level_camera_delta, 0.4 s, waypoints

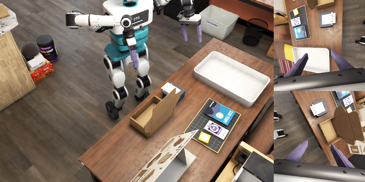R -19 1062 1146, 17 95 -26, 20 -29 -93, 92. L 358 1030 1321, 25 94 -23, -75 34 57, 92. Base. Camera 1408, 0 76 65, 100 0 0

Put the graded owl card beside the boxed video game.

R513494480505572469500 L500512509467429519500
